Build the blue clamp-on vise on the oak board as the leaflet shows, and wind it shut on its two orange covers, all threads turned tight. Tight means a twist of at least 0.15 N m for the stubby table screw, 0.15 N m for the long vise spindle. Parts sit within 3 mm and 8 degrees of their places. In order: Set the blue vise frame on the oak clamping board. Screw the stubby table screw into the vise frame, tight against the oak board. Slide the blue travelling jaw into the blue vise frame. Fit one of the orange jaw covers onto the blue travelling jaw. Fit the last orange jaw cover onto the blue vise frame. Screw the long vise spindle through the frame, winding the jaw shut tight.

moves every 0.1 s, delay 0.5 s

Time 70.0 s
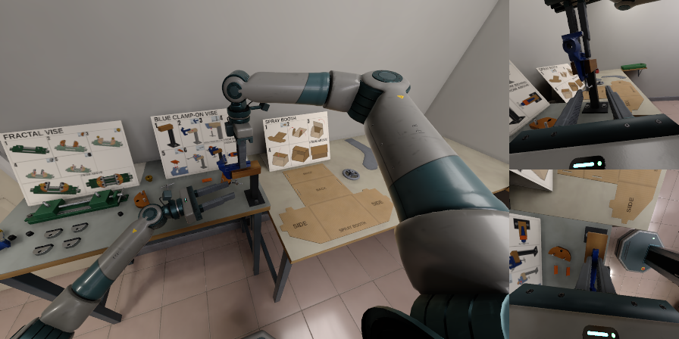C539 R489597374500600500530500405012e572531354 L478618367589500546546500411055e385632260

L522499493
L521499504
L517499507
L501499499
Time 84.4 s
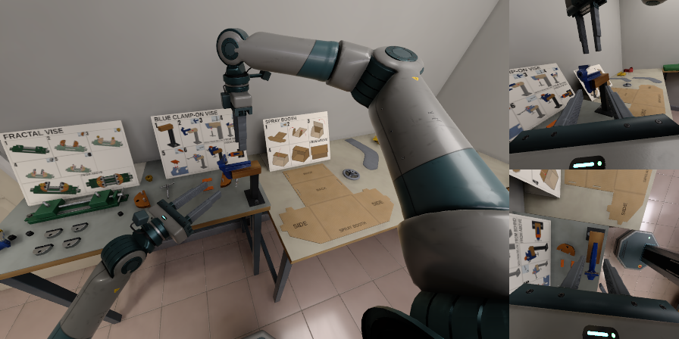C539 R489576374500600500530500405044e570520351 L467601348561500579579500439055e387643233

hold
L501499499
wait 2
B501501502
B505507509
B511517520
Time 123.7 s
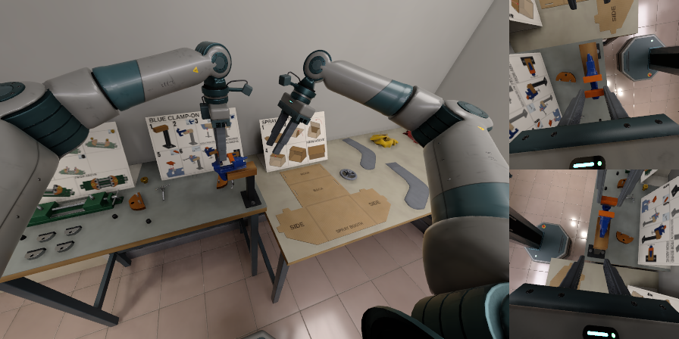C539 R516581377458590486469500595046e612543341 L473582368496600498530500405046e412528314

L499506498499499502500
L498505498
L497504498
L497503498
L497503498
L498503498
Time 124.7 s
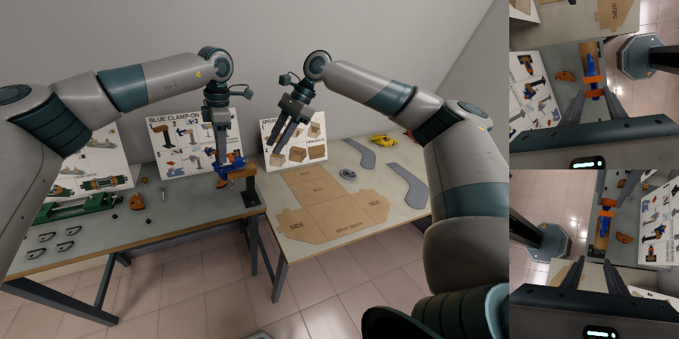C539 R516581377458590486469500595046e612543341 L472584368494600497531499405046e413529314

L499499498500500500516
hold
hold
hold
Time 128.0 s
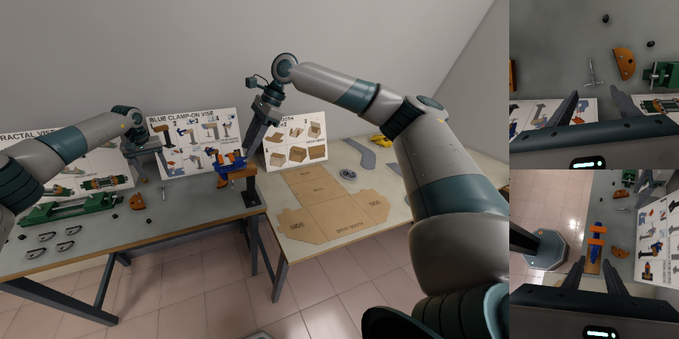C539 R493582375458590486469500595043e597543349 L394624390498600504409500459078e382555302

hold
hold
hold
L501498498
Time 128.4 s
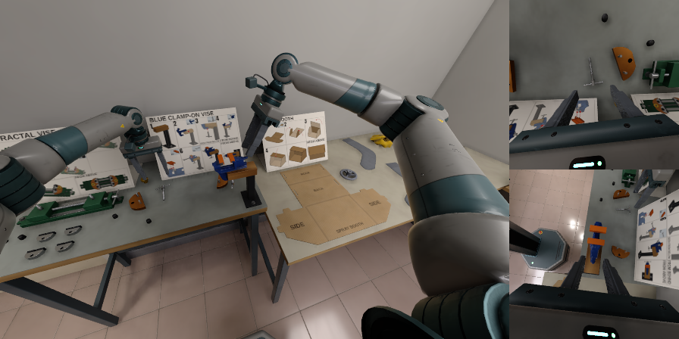C539 R493582375458590486469500595043e597543349 L393625390498600504409500459078e382555302

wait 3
L500503498
R499500499 L500509499
R498503498 L500520499501500500500
R495508497e495501502 L500529500
R491517496 L500537499
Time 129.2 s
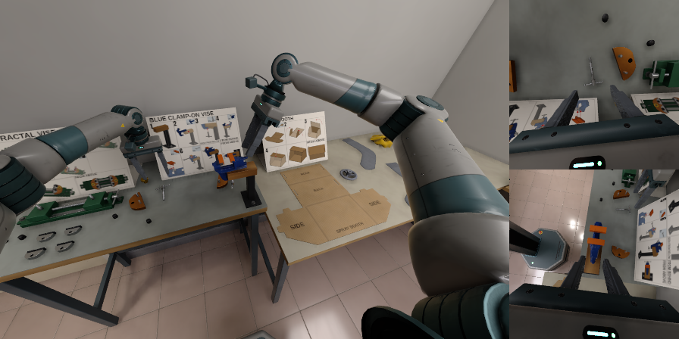C539 R493582375458590486469500595043e597543349 L394624390498600504409500459078e382555302

R488524495 L500539500
R487527494 L500534500
R488525494 L500527500
R491518495 L500518499
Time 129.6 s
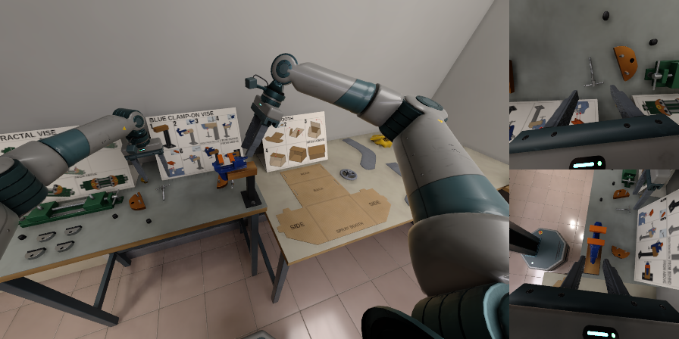C539 R493583374458590486469500595043e596543349 L394629390498600504409500459078e382558302

R494511496 L501511498
hold
hold
hold
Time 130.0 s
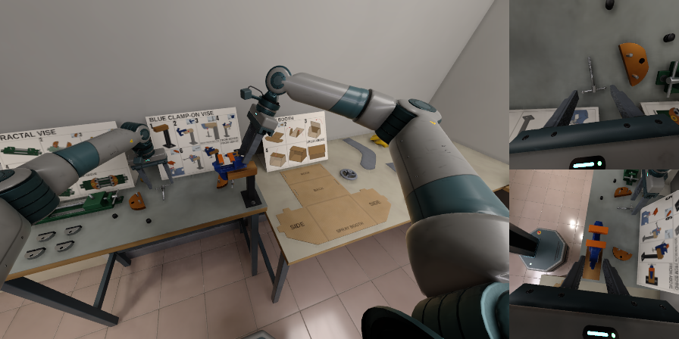C539 R489591373458590486469500595043e595546350 L394641390498600504409500459078e384564303

R500499499500500500460 L500499499500500500460
R500499499500500500460 L500499499500500500460
R500499499500500500473 L500499498500500500460
L500499498500500500490
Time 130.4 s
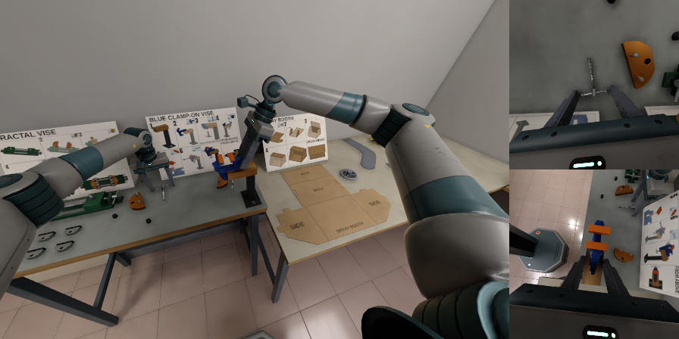C539 R487595372458590486469500595043e594548351 L394644391498600504409500459078e384566303

L500498498500500500490
L500494498500500500490
L500486498
L500471498
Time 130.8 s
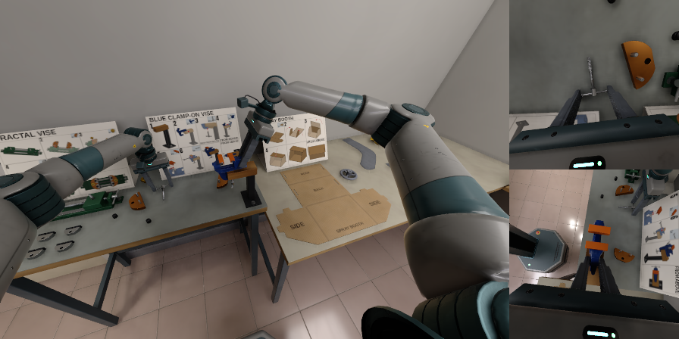C539 R487595372458590486469500595022e594548351 L394644391498600504409500459063e384566303

L501459497
L501457497
L501464496
L501477497
hold
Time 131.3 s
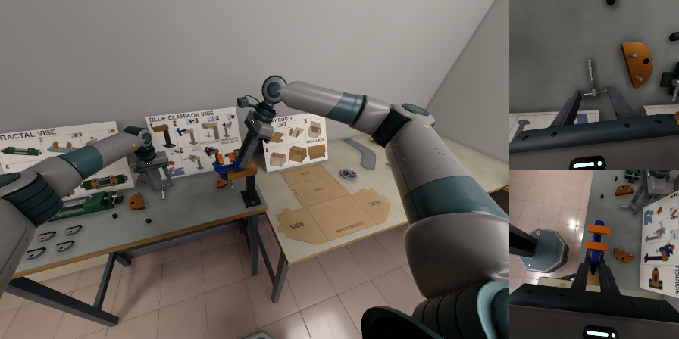C539 R487595372458590486469500595022e594548351 L394641390498600504409500459063e384564303

hold
hold
hold
L509492493499492499500
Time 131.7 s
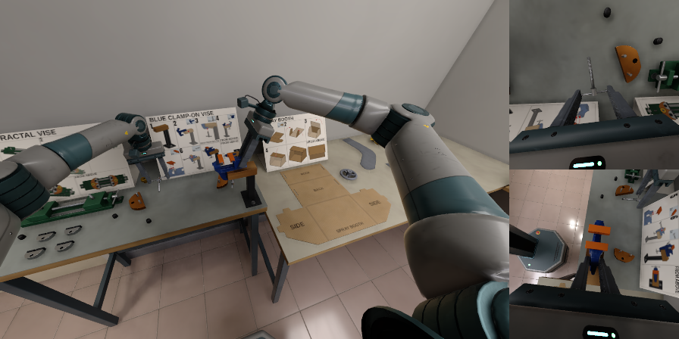C539 R487595373458590486469500595022e594548351 L394629390498600504409500459063e382557302

L519485486498484499500
L531477479496474498500
L538472474494469498500
L542469471493465498500
L543467470492463498500
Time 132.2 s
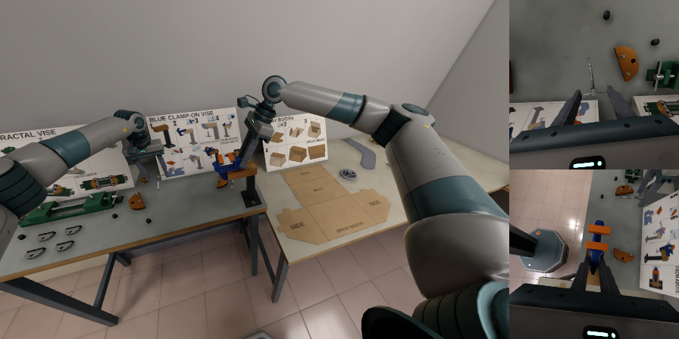C539 R487595373458590486469500595022e594548351 L395628390498600504409500458063e382557302

L544468470492463499500e509482506
L544467470492463499500
L544467470491463500500
L544467470491462501500
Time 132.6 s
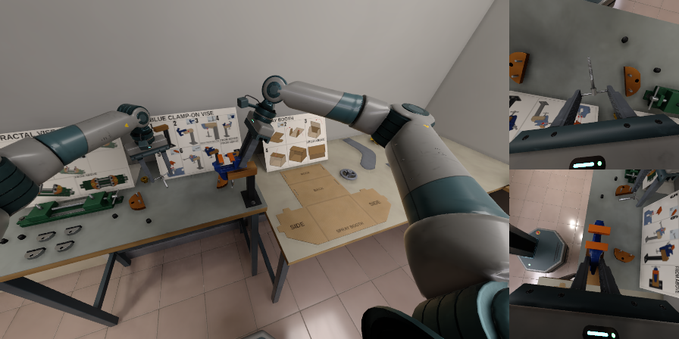C539 R487595373458590486469500595022e594548351 L406620383500600499428499431063e381552301

L544467470491462502500
L544468471491463503500
L542469471491465503500
L538471474491468504500
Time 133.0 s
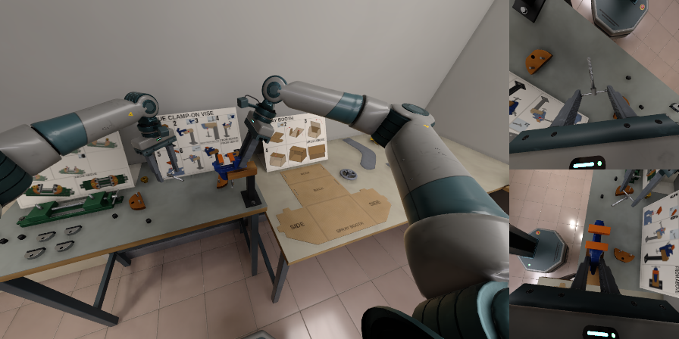C539 R487595373458590486469500595022e594548351 L420609373503600491462492408063e382546302

L530477479493475503500e512483504
L520484485495482502500e510485504
L512490490497489501500e507486502
L507494494e505489501
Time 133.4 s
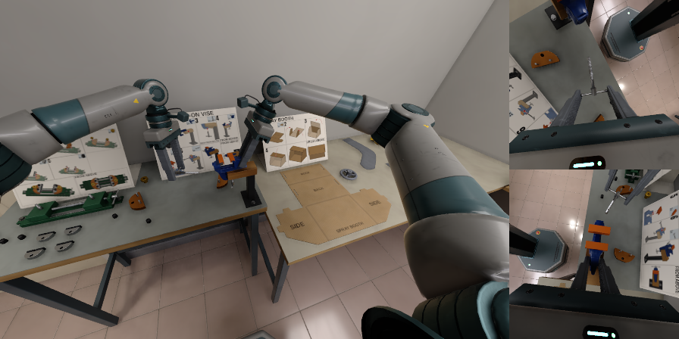C539 R487595373458590486469500595022e594548351 L435599364506598482504482402063e386541304

L503497496499497500500
hold
L500499498500499500500
hold
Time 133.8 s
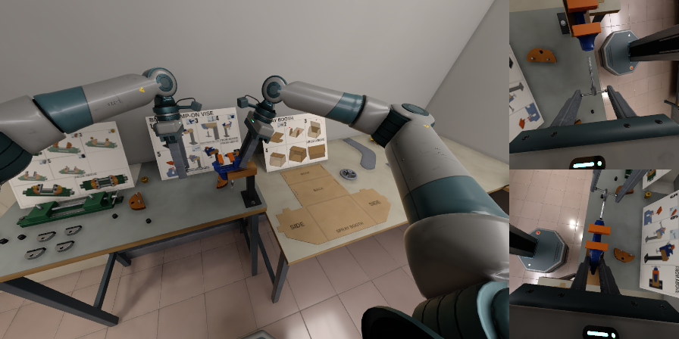C539 R487595373458590486469500595022e593548351 L443593359507597477528476407063e388535305

hold
hold
hold
L499499499
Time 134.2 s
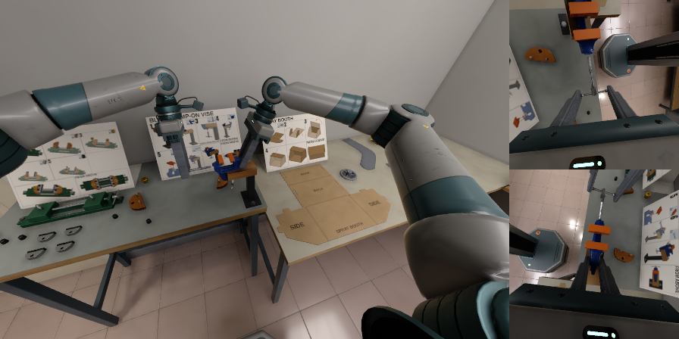C539 R487595373458590486469500595022e594548351 L444593358508597477530475408063e389533304

hold
L498499499
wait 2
L501500498
L502500499
L504501499500500501500
L505501500
L506501500
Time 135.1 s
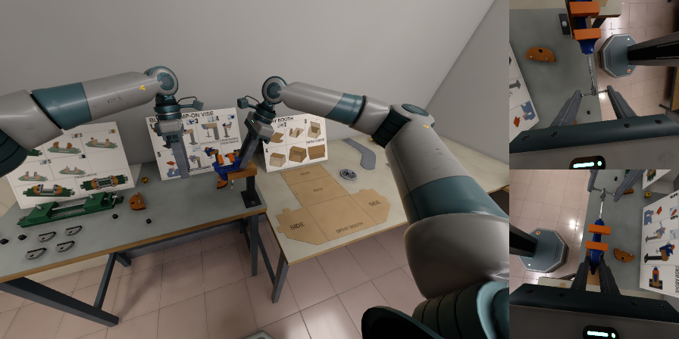C539 R487595373458590486469500595022e594548351 L443593358508597477530475408063e389533304

L505500500
L505499500
L505499500
hold
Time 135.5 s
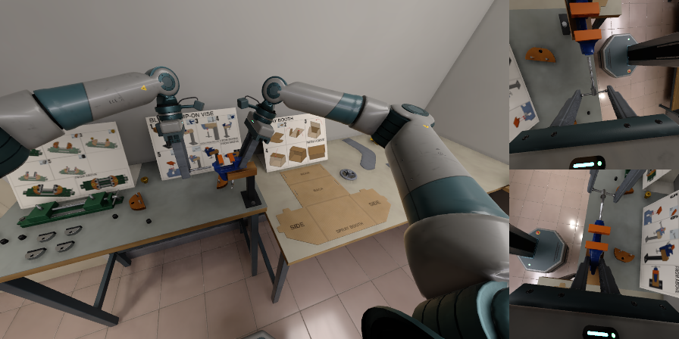C539 R487595373458590486469500595022e594548351 L445593358507597477531476408063e390533305

L503499499
L501499499
hold
hold
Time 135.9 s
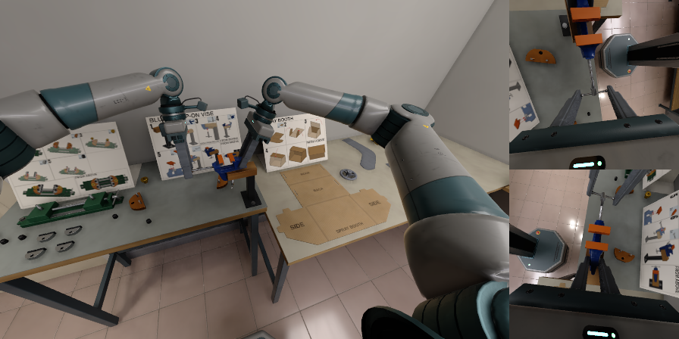C539 R487595373458590486469500595022e594548351 L446593359507597477531476408063e391533306

hold
L502499499
L506499500
L513499503
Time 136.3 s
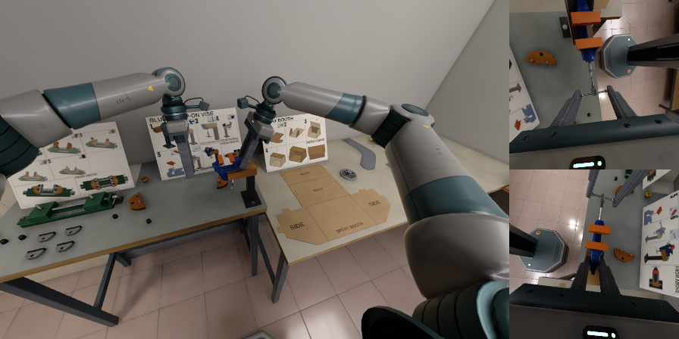C539 R487595373458590486469500595022e594548351 L447593359507597477531476408063e392533306

L518499505
L522499506
L522499505
L518498503500499500500
L512498501
L506499501
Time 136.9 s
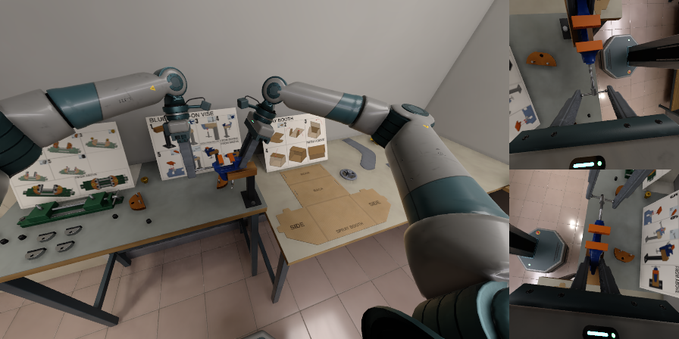C539 R487595373458590486469500595022e594548351 L450593360507597477531476408063e395534308

L501500502
L499500503
L499500502
L500499500
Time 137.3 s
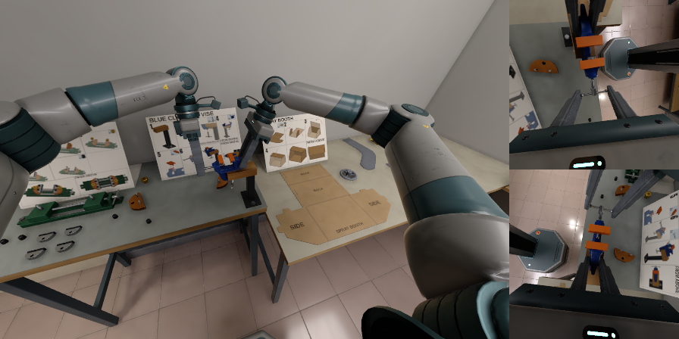C539 R487595373458590486469500595022e593548351 L456593362507597476531475408063e400533310

L501499498
L501499496
L501498495
L502498497
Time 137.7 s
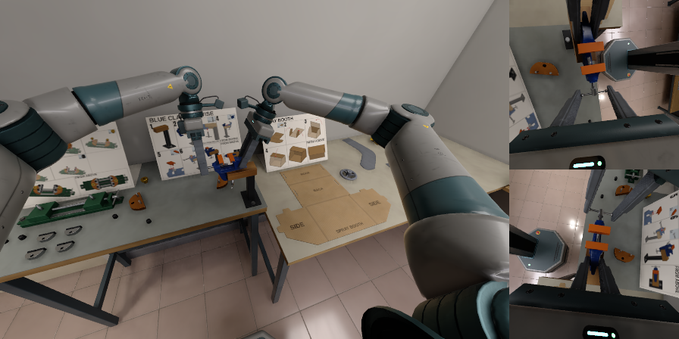C539 R487595373458590486469500595022e593548351 L458593363507597476531475408063e401534311

L502499500
L502499501
hold
hold
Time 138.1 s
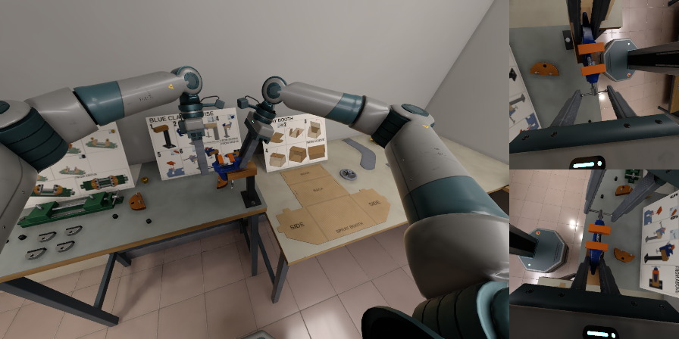C539 R487595373458590486469501595022e593548351 L458593362507597476532475408063e401534311

hold
L501499499
L503499500
L506500501
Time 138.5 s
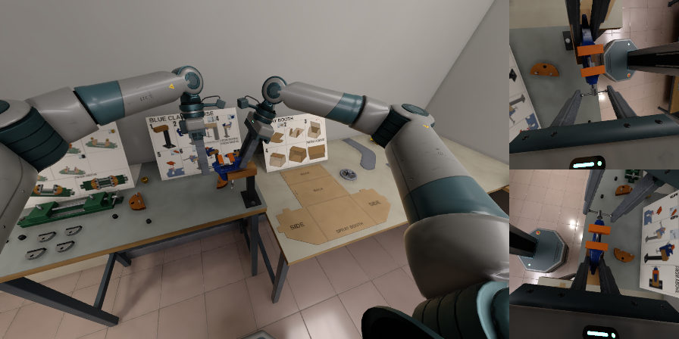C539 R487595373458590486469500595022e593548351 L459593363507597476532475408063e402534311

L509500501
L510500502502500501500
L509499502504500502500
L506499502510500504500
L504500501516500505500
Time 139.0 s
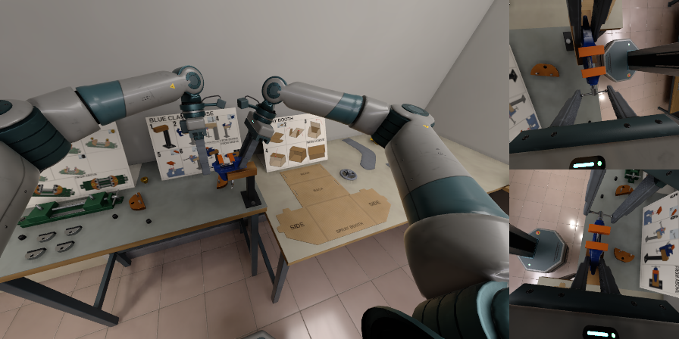C539 R487595373458590486469500595022e594548351 L459593363507597476531475408063e403534312

L503499501522500506500
L502499501523500506500
L501498501522501505500
L500498500519501505500
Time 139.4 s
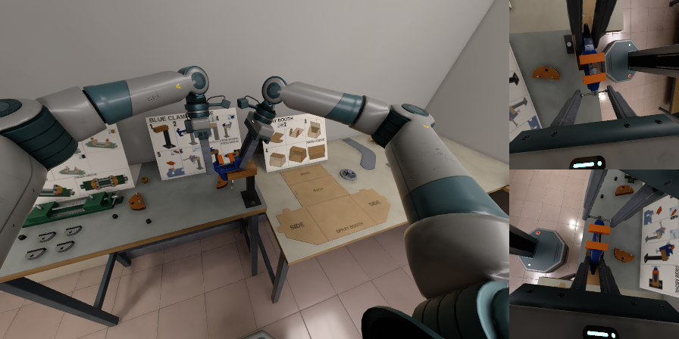C539 R488595373458590486469500595022e594548351 L462593364505598478532478408063e405533312

L497498499513501503500
L494498497e491493493
L492498496e492497495
L491498496501500500500
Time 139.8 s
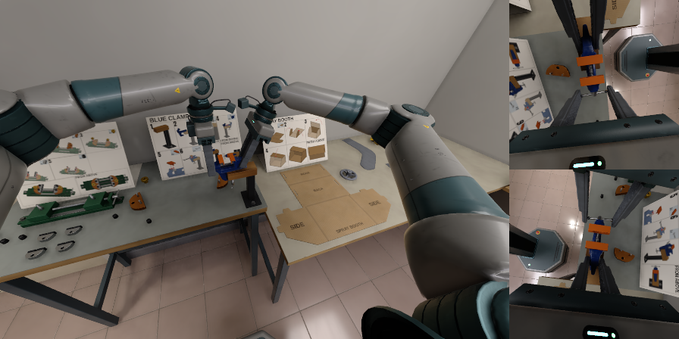C539 R488595373458590486469500595022e594548351 L463594365497600501533502406063e399527309

L491499496
hold
hold
L498500497499500501490
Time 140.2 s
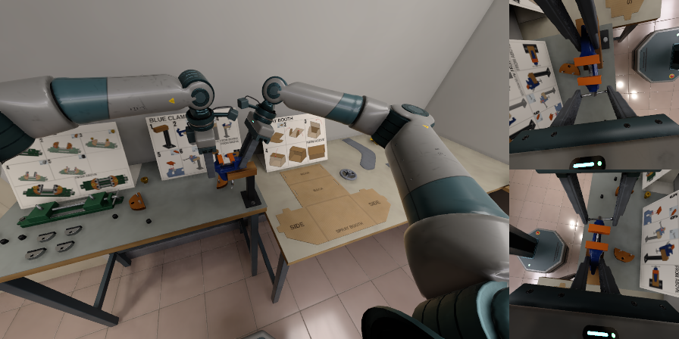C539 R487595373458590486469500595022e593548351 L462593365494599515532517407063e395525306

L500500497499500501460
R500499498500500500500 L500499498500500500460
L500501498501500500479
L498499502
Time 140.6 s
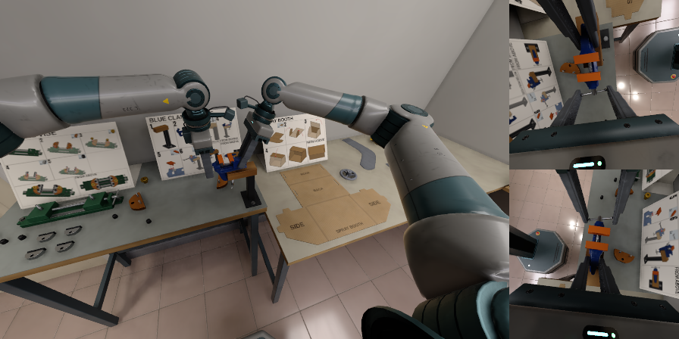C539 R487595372458590486469500595022e593548351 L460593364494598517532518407054e394524305

hold
hold
L498499501
L497499501
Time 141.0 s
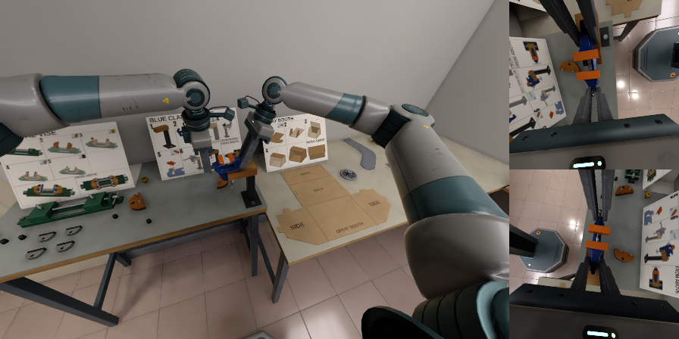C539 R487595373458590486469500595022e593548351 L460593364493598516532517407011e394524305

L496499500
L495499500
hold
L495499500
L495499500
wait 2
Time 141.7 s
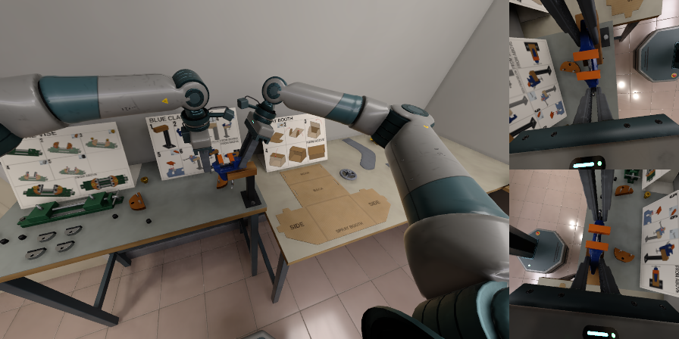C539 R487595373458590486469500595022e593548351 L460593364494598516531518407011e393524305

L497499500
L498499501
L499499501
L500500502501499500521
